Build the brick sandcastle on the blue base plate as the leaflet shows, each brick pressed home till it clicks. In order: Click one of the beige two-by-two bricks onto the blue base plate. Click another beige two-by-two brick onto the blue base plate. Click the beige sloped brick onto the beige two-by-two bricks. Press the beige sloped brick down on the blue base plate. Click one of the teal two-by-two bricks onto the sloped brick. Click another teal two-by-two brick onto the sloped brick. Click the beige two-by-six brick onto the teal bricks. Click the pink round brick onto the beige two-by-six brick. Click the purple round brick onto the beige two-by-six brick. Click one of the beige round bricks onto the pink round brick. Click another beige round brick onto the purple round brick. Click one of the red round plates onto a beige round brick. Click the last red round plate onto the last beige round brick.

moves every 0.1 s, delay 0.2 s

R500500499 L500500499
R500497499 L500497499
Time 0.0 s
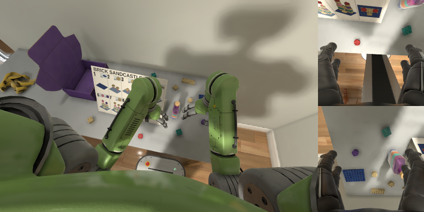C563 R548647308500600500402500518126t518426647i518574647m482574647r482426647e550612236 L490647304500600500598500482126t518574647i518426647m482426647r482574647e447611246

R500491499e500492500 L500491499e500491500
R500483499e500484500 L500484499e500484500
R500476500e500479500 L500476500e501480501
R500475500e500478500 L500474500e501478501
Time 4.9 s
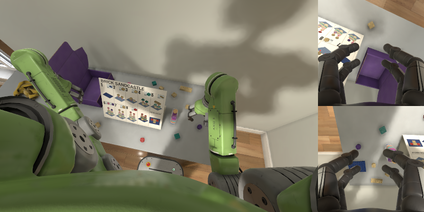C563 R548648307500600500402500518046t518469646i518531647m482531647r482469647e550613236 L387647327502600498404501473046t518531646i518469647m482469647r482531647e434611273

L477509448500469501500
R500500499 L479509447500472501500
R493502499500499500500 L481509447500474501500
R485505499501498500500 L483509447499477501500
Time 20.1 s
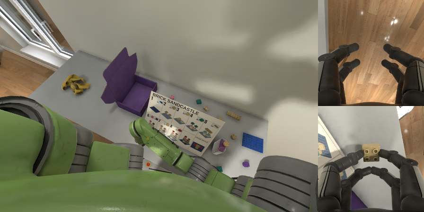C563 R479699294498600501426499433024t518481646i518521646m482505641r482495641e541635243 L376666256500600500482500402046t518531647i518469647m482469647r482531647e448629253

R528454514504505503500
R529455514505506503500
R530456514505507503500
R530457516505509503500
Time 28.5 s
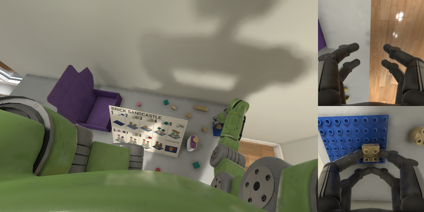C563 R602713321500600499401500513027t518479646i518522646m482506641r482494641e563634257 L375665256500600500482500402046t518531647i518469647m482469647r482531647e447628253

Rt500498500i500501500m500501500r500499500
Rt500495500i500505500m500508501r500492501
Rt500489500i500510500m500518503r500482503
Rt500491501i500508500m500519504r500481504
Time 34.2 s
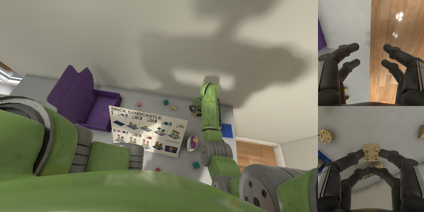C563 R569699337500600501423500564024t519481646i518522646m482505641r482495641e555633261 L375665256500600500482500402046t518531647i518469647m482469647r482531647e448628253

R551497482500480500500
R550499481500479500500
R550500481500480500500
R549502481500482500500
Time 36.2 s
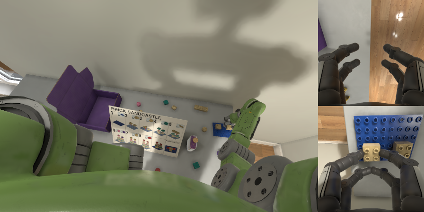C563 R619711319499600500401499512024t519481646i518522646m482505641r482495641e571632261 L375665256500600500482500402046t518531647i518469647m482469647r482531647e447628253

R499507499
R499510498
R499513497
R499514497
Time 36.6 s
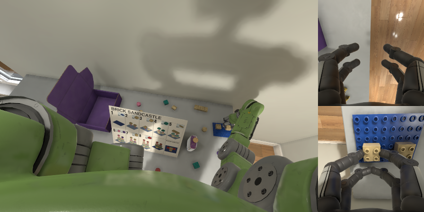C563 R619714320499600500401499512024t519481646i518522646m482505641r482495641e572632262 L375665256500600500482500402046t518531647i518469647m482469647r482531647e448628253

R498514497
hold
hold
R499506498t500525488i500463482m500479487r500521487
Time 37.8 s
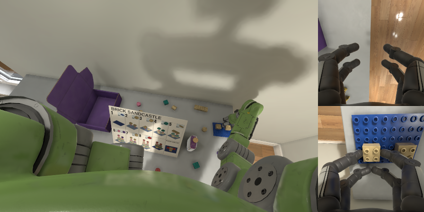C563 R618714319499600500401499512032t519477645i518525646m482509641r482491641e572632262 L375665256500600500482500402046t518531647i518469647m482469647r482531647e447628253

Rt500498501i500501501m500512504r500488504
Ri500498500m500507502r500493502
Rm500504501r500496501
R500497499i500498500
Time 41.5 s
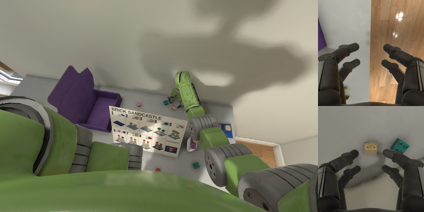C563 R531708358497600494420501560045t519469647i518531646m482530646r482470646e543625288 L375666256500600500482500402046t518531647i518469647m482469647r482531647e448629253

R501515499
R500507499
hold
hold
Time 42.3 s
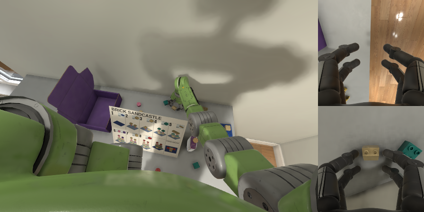C563 R531716358497600495420500560040t519472647i518529646m482528646r482472646e543624290 L375666256500600500482500402046t518531647i518469647m482469647r482531647e448629253

Rt500502500i500496500m500496500r500504500
Rt500512495i500483493m500485494r500515494
Rt500524488i500465482m500470484r500530484
Rt500533481i500456472m500461475r500539475
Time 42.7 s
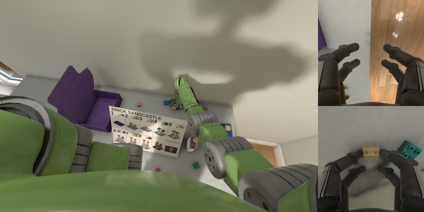C563 R531716358497600495420500560027t519479647i518522647m482517645r482483645e543624290 L375666256500600500482500402046t518531647i518469647m482469647r482531647e448629253

Rt500531483i500457474m500473483r500527483
Rt500533482i500454472m500474484r500526484
Rt500532483
hold
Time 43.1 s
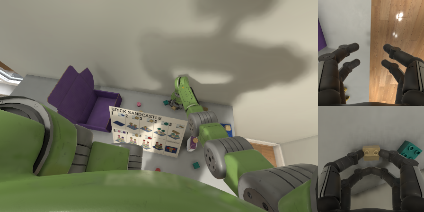C563 R531716358497600495420500560024t519481646i518521646m482505640r482495640e543624290 L375666256500600500482500402046t518531647i518469647m482469647r482531647e448629253

hold
R501490499
R502480499501497500500
R505470499502488499500
R508464499504478498500
R512465499504471498500
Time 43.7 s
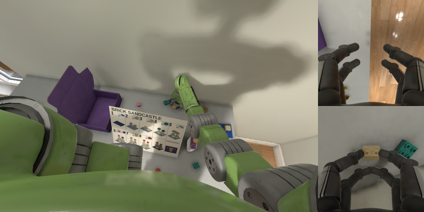C563 R532710358497600496418500557024t519481646i518521646m482505640r482495640e543626286 L375666256500600500482500402046t518531647i518469647m482469647r482531647e448629253

R515471498503466499500
R518475497502465499500
R520476495501466499500
R524480492499471500500
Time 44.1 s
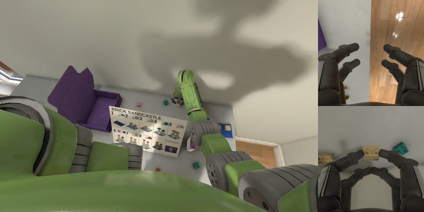C563 R537696358499600501401499516024t519481646i518521646m482505640r482495640e546627280 L375666256500600500482500402046t518531647i518469647m482469647r482531647e448629253

R527484491498477500500
R524490492498485500500
R517494494499492500500
R509498496
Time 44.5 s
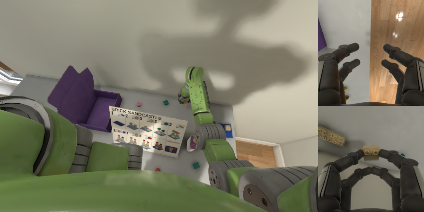C563 R547689355499600501403499478024t519481646i518521646m482505640r482495640e550626277 L375666256500600500482500402046t518531647i518469647m482469647r482531647e447629253

hold
R500500499500500499500
R500500499
hold
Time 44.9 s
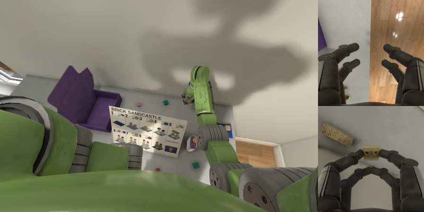C563 R550688354499600500404499473024t519481646i518521646m482505640r482495640e550626277 L375666256500600500482500402046t518531647i518469647m482469647r482531647e447629253

B492498500
B478494500
B462491499
B451488499
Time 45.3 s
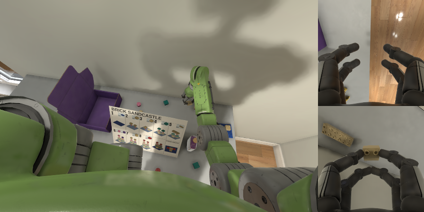C564 R550689353500600499404500473024t519481646i518521646m482505640r482495640e550626272 L375666255500600499482499402046t518531647i518469647m482469647r482531647e448629249

B446487499
B446487499
B452488499
B463491500
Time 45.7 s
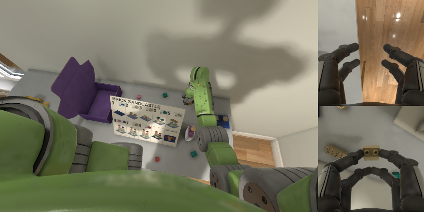C563 R550687354500600501404500473024t519481646i518521646m482505640r482495640e550626274 L375666255500600500482500402046t518531647i518469647m482469647r482531647e448629251

B478495500
hold
hold
hold
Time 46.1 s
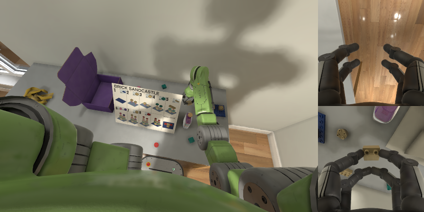C563 R550688356500600501404500473024t519481646i518521646m482505640r482495640e550626280 L375666258500600501482500402046t518531647i518469647m482469647r482531647e447630256

hold
hold
hold
R512499499500494500500
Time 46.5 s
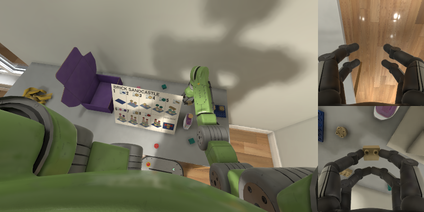C564 R550688353500600500404500473024t519481646i518521646m482505640r482495640e550626275 L375666255500600499482499402046t518531647i518469647m482469647r482531647e448629251

R524502504499486500500
R535505506499475500500
R541506503498466499500
R538504499498462498500
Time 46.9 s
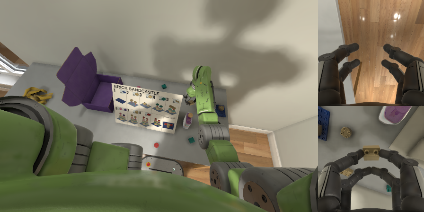C563 R556688356500600499408499460024t519481646i518521646m482505640r482495640e553625280 L375666256500600500482500402046t518531647i518469647m482469647r482531647e448630254

R531503494499460498500
R525503491500459498500
R522503491500460498500
R521503492499460498500
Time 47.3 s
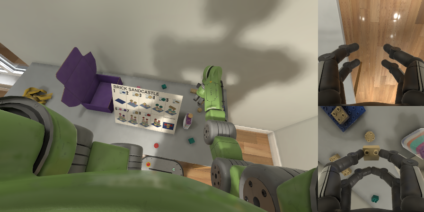C563 R571691354502600497444499417024t519481646i518521646m482505640r482495640e557623279 L375666256500600500482500402046t518531647i518469647m482469647r482531647e447629252

R520504493499460498500
R519504493500460499500
R519504492500459499500t499532484i501454472m500474483r500526483
R519504491500459499500i501454472
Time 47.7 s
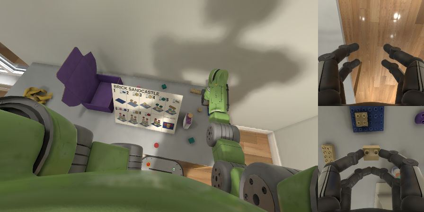C563 R580693351506600499500499400024t519481646i518521646m482505640r482495640e560623277 L375666256500600500482500402046t518531647i518469647m482469647r482531647e447629253

R519504491500460499500i501454472
R520505490500460500500i501454471
R522507489500460500500
R525509489500460500500
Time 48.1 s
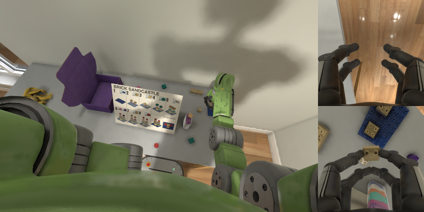C563 R588695348506600503557499418024t518481646i518521646m482505640r482495640e562624273 L375666256500600500482500402046t518531647i518469647m482469647r482531647e447629253

R527512487500461500500
R529519487499464500500
R529524487499468500500
R520522491500479500500
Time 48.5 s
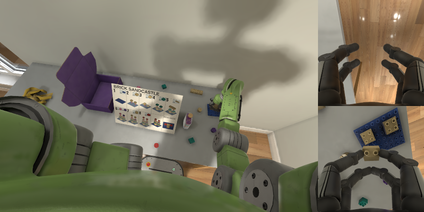C563 R599699343503600505593499462024t518481646i518521646m482505640r482495640e567624271 L375666256500600500482500402046t518531647i518469647m482469647r482531647e447629253

R509518495501489500500
R502510498
R500502499500499499500
hold
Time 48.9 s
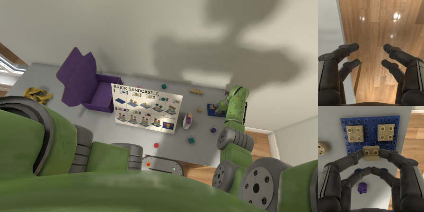C563 R605709340501600505599499489024t518481646i518521646m482505640r482495640e569625272 L375666256500600500482500402046t518531647i518469647m482469647r482531647e447629253

hold
R500500499
hold
R500502501
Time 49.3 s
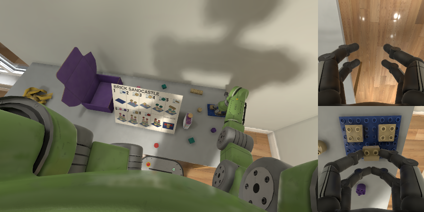C563 R606709341502600505599499489024t518481646i518521646m482505640r482495640e570625272 L375666256500600500482500402046t518531647i518469647m482469647r482531647e447629253

R500507505500502500500
R500509505
R500508503
R500506500
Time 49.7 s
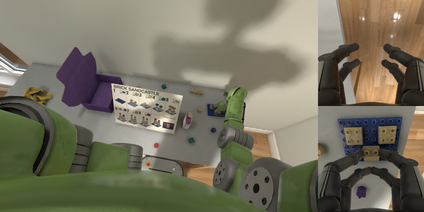C563 R606711342502600504599499487024t518481646i518521646m482505640r482495640e570625274 L375666256500600500482500402046t518531647i518469647m482469647r482531647e447629253

R500504499
R500505498
R500508498
R499512497
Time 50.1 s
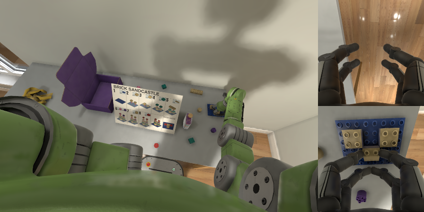C563 R606714342502600505599499487024t518481646i518521646m482505640r482495640e571625275 L375666256500600500482500402046t518531647i518469647m482469647r482531647e447629253

R499514496
R499515495t501533483i500454473
R499514496499500501500
hold
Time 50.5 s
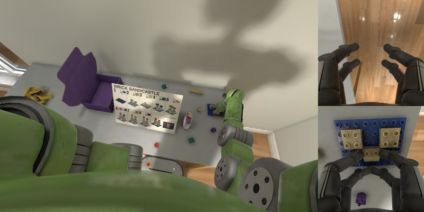C563 R606715344503600507599498487024t518481645i518521646m482505640r482495640e572625277 L376666257500600500482500402046t518531647i518469647m482469647r482531647e448630254

R499513497
hold
R499510497t500517493i500474490m500486492r500514492
R500503498499500501500t500499500i500499500m500499500r500501500
R500500499500500500500i500500501m500501500r500499500
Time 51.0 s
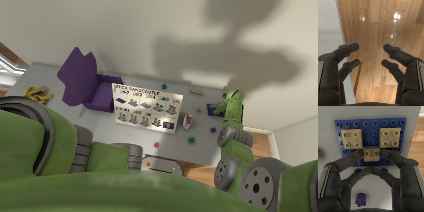C563 R606715344502600508599499487024t518481645i518522646m482505640r482495640e572626276 L376666256500600500482500402046t518531647i518469647m482469647r482531647e448630254

Rt500499500i500501500m500501500r500499500
Rt500499500i500501500m500501500r500499500
R500499499t500498500i500501500m500502500r500498500
Rt500490500i500508500m500515503r500485503
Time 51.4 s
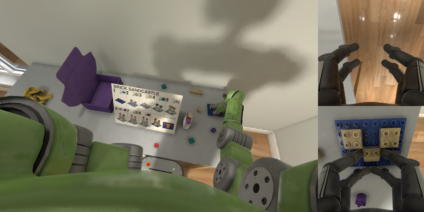C563 R605715342502600508599499487029t518479646i518524647m482507641r482493641e570626273 L375665256500600500482500402046t518531647i518469647m482469647r482531647e447629253

Rt500489501i500511500m500519504r500481504
Rt500493501i500507500m500518504r500482504
Ri500501500m500512503r500488503
Rt500501500r500492502
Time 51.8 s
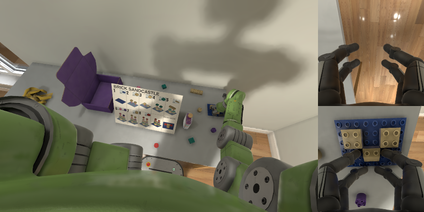C563 R606715342502600508599499487047t518469646i518532647m482521644r482479644e570626274 L375666256500600500482500402046t518531647i518469647m482469647r482531647e447629253

Rm500504501r500492502
Rr500492502
R500495498r500492502
R500483499500501500500r500499500
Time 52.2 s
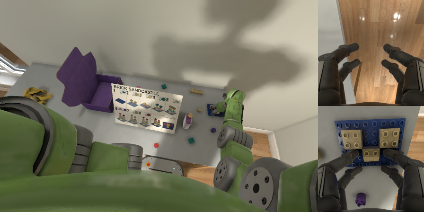C563 R606715343502600508599499487046t518469647i518531647m482530647r482471646e570626274 L375666256500600500482500402046t518531647i518469647m482469647r482531647e447629253

R494474495501506500500r500502499 L500500499
R484469488502515500500
R475472480502525500500
R469479475503533499500r500501500
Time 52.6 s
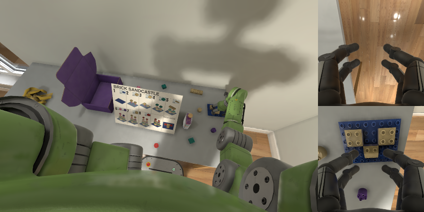C563 R604707341503600508598499481046t518469647i518531647m482530647r482468647e566627267 L375666256500600500482500402046t518531647i518469647m482469647r482531647e447629253

R468486474503538498500e476506464
R471490477503539498500e480504470
R475492480502540498500e486503477
R478493482501540499500e489503482
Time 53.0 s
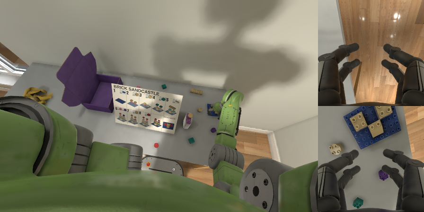C563 R592699332510599510578499437046t518469647i518531647m482531647r482469646e557630253 L375666256500600500482500402046t518531647i518469647m482469647r482531647e448630253

R481492483501540499500e492502487
R482493482500539500500e494501490
R484494480500539500500e496500492
R485495479500539501500e497500493
